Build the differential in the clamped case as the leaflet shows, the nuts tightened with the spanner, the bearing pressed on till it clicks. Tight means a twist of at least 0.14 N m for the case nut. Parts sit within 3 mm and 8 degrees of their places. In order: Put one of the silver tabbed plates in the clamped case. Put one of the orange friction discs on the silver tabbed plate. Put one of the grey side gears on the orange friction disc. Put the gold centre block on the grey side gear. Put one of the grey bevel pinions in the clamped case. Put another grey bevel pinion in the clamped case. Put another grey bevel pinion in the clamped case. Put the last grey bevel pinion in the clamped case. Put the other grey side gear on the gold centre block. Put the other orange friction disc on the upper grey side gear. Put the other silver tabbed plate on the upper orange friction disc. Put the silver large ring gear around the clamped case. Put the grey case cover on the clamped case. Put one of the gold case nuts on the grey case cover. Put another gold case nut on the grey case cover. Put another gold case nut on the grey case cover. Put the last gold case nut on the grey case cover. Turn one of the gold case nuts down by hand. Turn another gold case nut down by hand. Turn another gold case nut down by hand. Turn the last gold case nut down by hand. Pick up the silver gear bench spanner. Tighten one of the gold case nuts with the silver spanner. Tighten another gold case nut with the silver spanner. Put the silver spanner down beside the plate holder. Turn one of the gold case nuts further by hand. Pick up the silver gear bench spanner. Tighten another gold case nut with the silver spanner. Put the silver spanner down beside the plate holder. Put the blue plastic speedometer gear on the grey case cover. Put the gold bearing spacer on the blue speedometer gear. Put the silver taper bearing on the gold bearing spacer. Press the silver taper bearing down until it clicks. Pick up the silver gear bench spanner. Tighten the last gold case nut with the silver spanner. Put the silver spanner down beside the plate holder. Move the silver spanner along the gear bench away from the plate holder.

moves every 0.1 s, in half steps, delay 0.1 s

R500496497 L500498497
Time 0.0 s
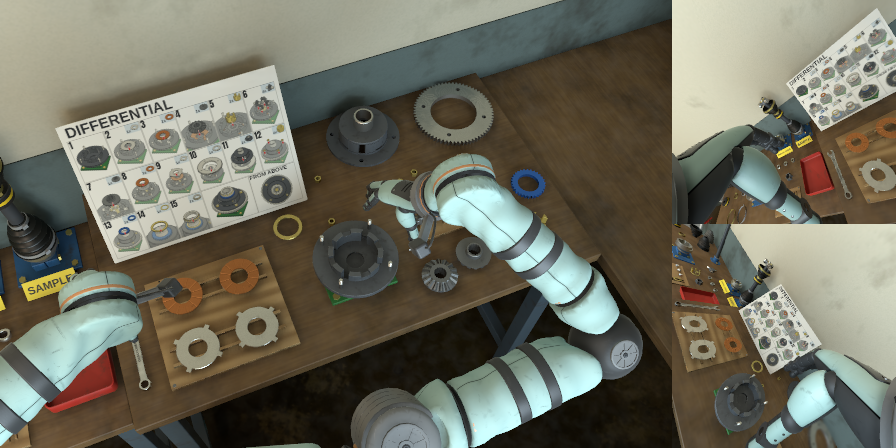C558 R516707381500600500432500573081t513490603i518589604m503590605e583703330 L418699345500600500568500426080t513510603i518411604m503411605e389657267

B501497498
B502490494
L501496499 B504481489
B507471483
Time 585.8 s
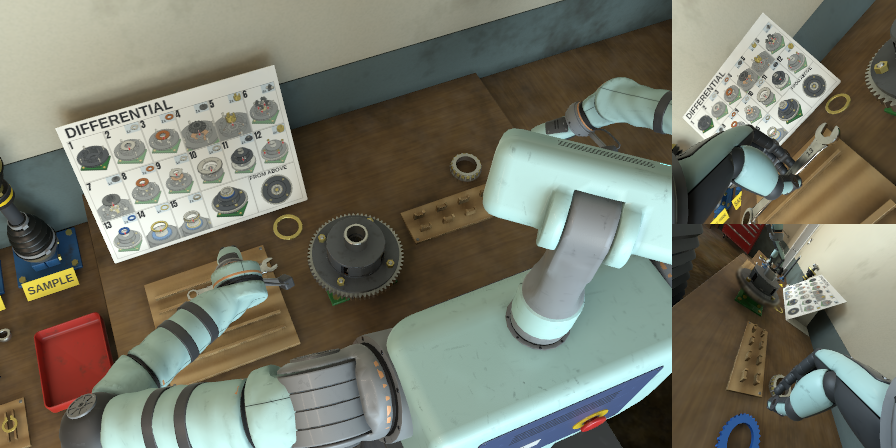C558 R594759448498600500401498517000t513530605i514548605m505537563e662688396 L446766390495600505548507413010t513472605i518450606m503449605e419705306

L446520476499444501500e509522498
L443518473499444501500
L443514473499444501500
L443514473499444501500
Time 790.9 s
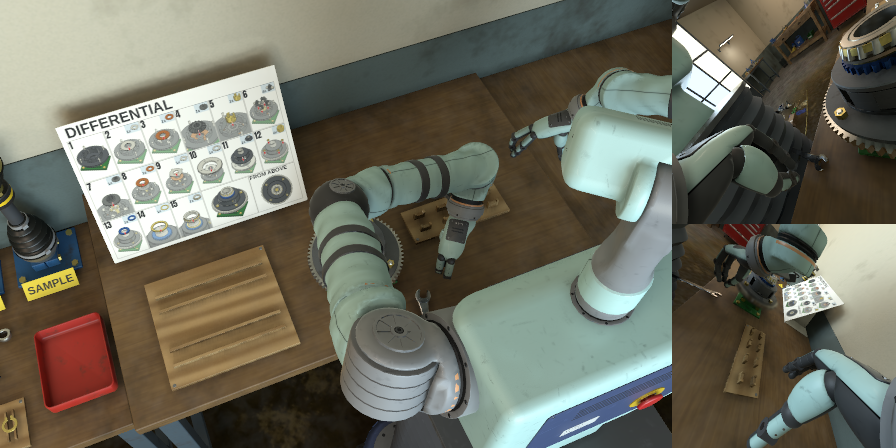C558 R595754448499600500401499517081t513492604i518586605m504586605e675685408 L545768397497600493519507598003t513468604i517452605m503452605e496703386

L506496527503472500500
Lt500501500
hold
L499498496500500500500m500501500
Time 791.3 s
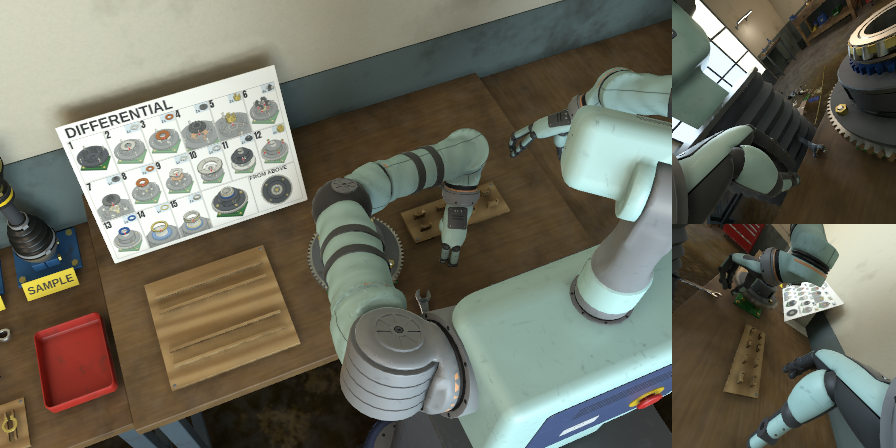C558 R595754448499600500401499517081t513492604i518586605m504586605e675685408 L546768401497600494507506600006t513470604i517451605m503451605e497703386

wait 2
Lt500501500i501498501
Lt500510502i500488503m500505495
Lt499524502i498476502m501513479
Lt500530501i497473500m502512466
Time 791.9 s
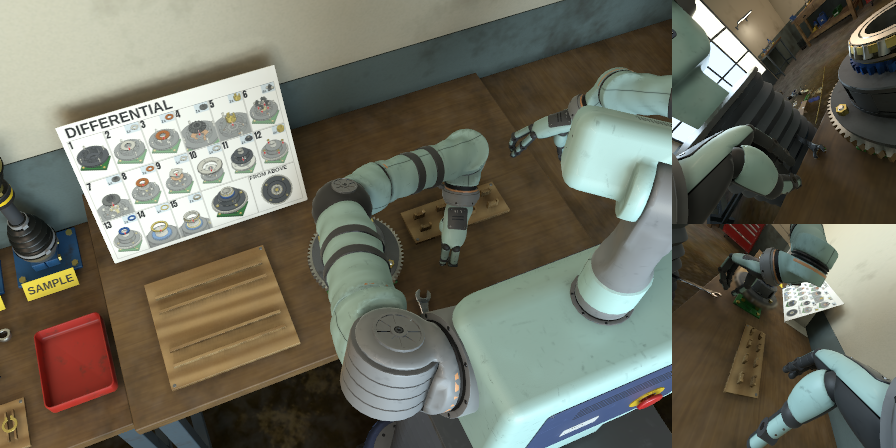C558 R595754448499600500401499517081t513492604i518586605m504586605e675685408 L546768401497600494507507600018t512480606i517439608m504459597e497703386

Lt500530497i496478498m501504467
Li497484497m501500481
Lt500511497i498489497
Lm500499496
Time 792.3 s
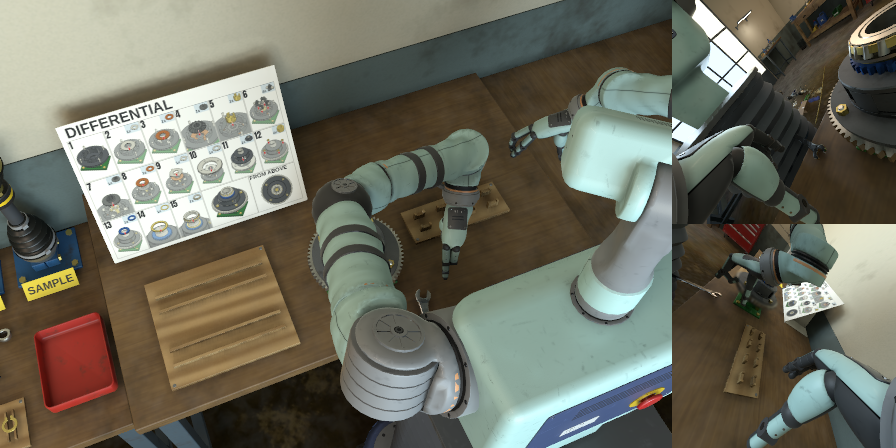C558 R595754448499600500401499517081t513492604i518586605m504586605e675685408 L546768401497600494507507600056t512508604i513414605m505464565e497703386

hold
hold
hold
L497496494500490500500t501492501i500504501
L495498488501476499500t501488497i500509499
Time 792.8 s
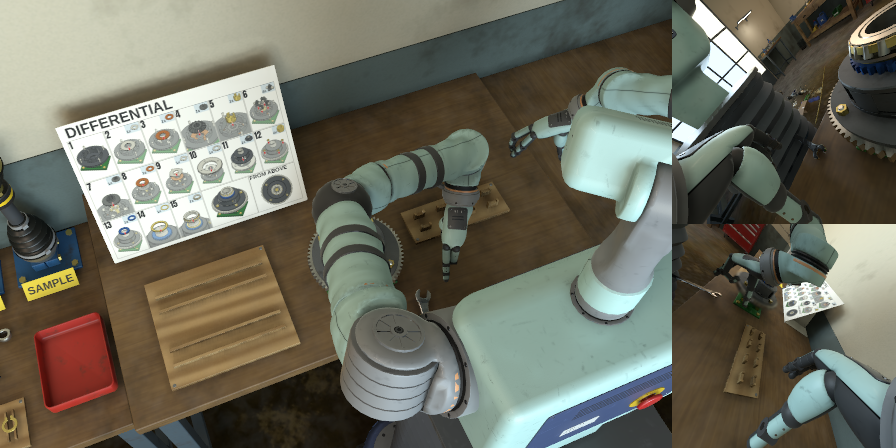C558 R595754448499600500401499517081t513492604i518586605m504586605e675685408 L546768401497600494506507600060t512510603i513412604m505463562e496703385

L491498478503460500500t500486492i500511495
L489500470503444500500t500487487i500513488
L488500468503436497500t500490489i500511488
L488498468503432497500t500489494i500510492
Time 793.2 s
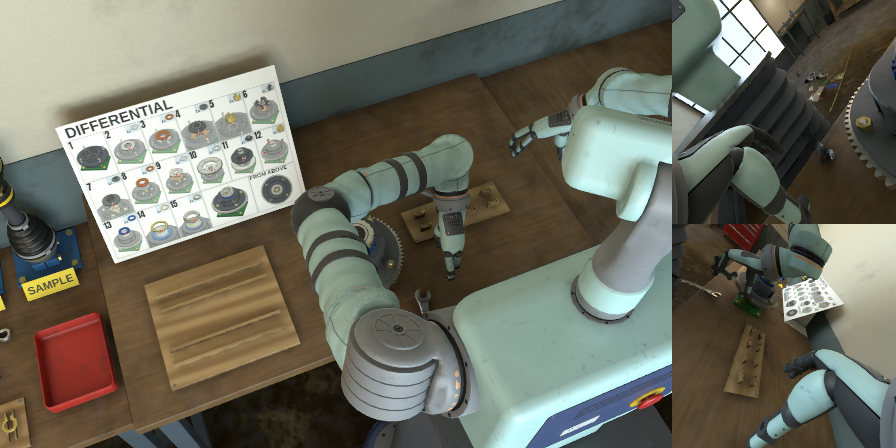C558 R595754448499600500401499517081t513492604i518586605m504586605e675685408 L544768396499600495472504596034t513492595i513428597m505463562e482707380

L486498467501430499500t500496499i500499499
L488500465501432499500t500497499i500504499m500500499
L489500467504432499500t500500499i500503499m500501500
L489500467504432499500t500497499i500502499
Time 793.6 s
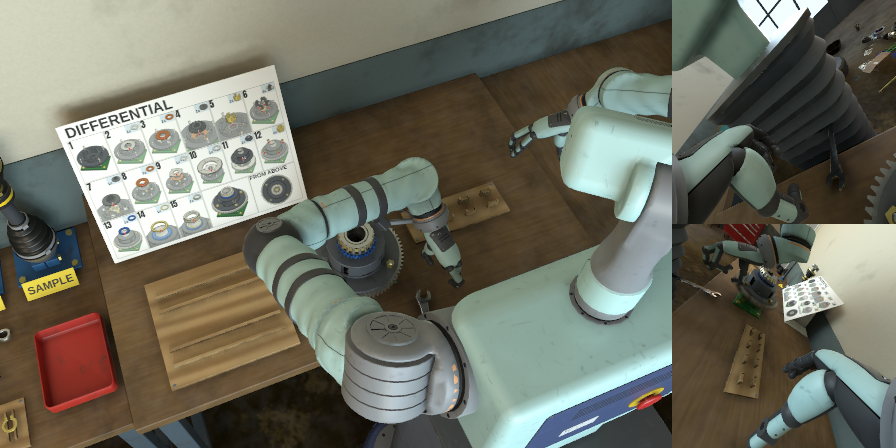C558 R595754448499600500401499517081t513492604i518586605m504586605e675685408 L542768390502600498428503569024t513486591i513434592m505463562e465711368

L488500465503432497500t500499500i500501500m500500501
L488500465501432499500t500499500i500503500m500500499
L489506467501434499500t500501500i500502500m500499500
L491516465503440497500
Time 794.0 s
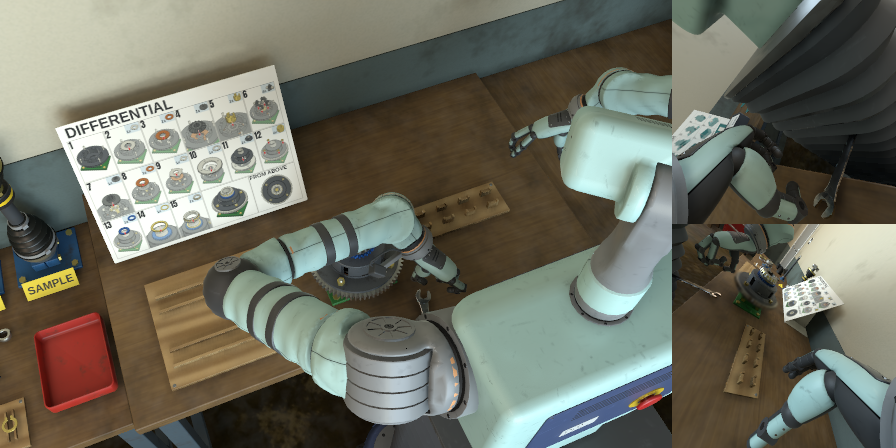C558 R595754448499600500401499517081t513492604i518586605m504586605e675685408 L539769383502600502403502524021t513484590i513437591m505464562e453714353

L492536467501456499500t500497499i500503499m500500499
L495554470500472500500t500501500i500501500m500501500
L497564473501482501500t500498500i500503500m500500499
L497564476503486500500t501500500i500499500m500500501
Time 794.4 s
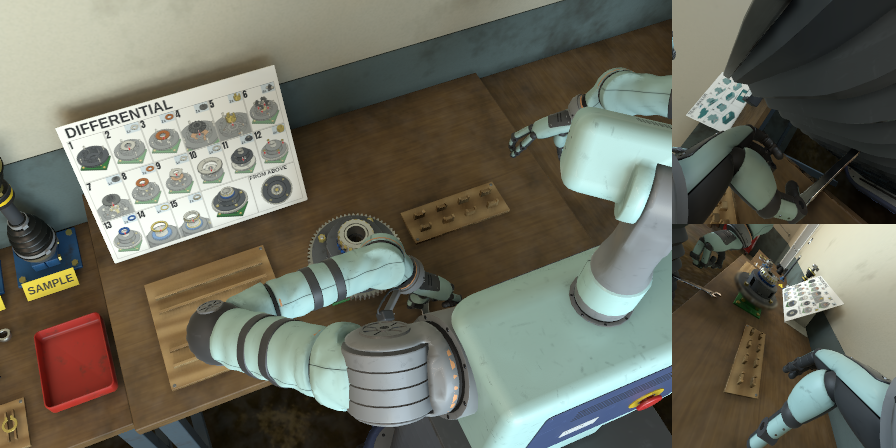C558 R595754448499600500401499517081t513492604i518586605m504586605e675685408 L538778376502600503400503494020t513484590i514439591m505464562e452722340

L495552480500490500500i500499500
L498536483500492500500
L499518490
hold
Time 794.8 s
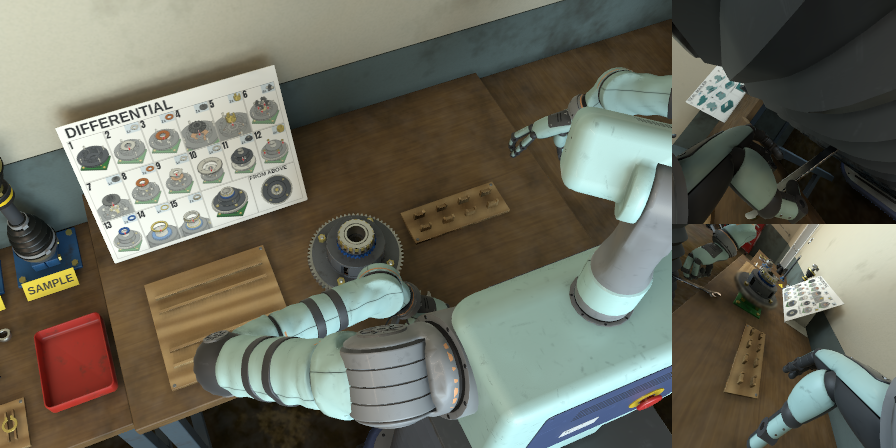C558 R595754448499600500401499517081t513492604i518586605m504586605e675685408 L538789373502600503401503486020t514483590i514438591m505463562e453727333

hold
hold
hold
L501506499
L501514499
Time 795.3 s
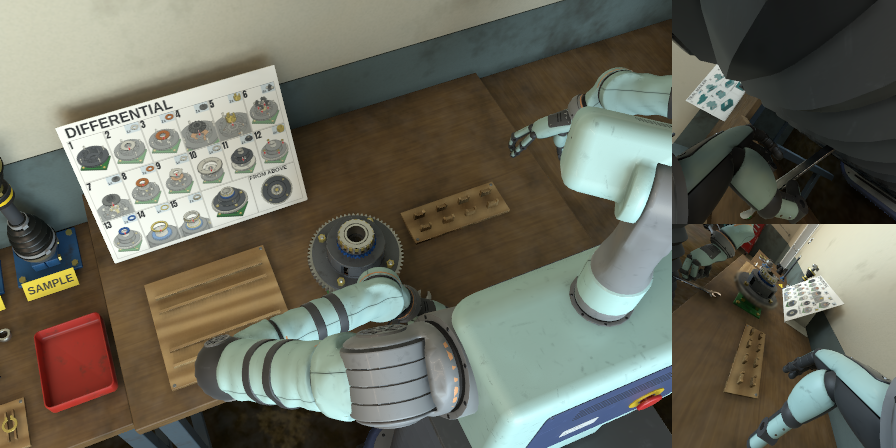C558 R595754448499600500401499517081t513492604i518586605m504586605e675685408 L538790373502600504401503486020t514483590i514438591m505463562e454727334

L501518499
L501518499
L500518500
L501516499
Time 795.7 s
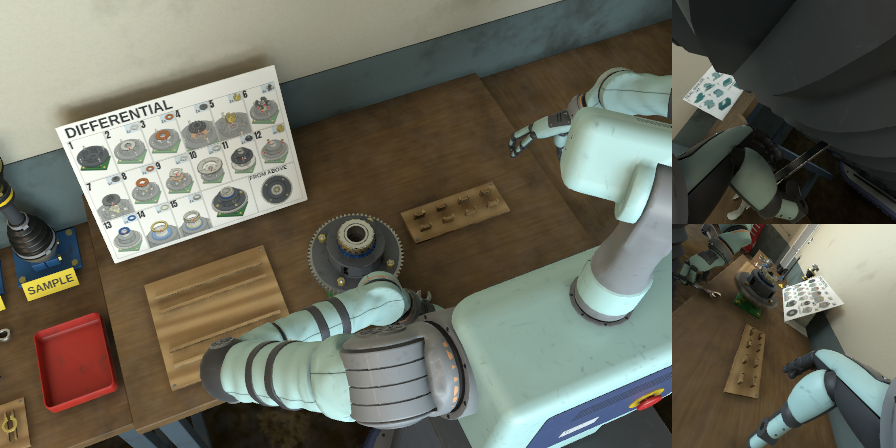C558 R595754448499600500401499517081t513492604i518586605m504586605e675685408 L538794373502600504401503486020t514483590i514438591m505463562e455729333

L501508499
hold
L499498499
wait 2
Lt500498500i500502500
Lt500495500i500505500
